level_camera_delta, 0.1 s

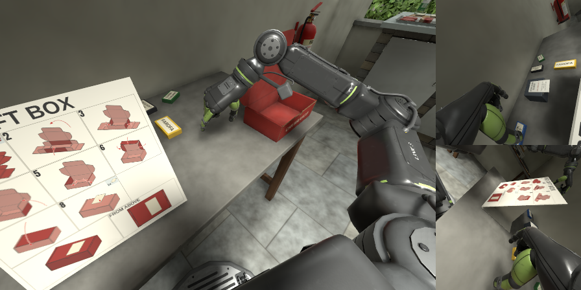R 0 303 385, -14 96 24, -88 -1 -47, 54, tips 15 -1 124, 15 94 126, 6 43 74, -10 40 66, -21 39 59. L -493 145 232, -4 98 21, 2 21 -98, 52, tips 15 -1 124, 15 -92 126, 6 -44 74, -10 -40 66, -22 -39 59. Base. Camera 426, 0 72 70, 100 0 0

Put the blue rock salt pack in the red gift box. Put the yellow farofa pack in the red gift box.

R440503532503493501501t500500500i500500500m500500500r500500500l499500499 L457549518494474498501t500501500i500500500m500501500r500500500l500500500
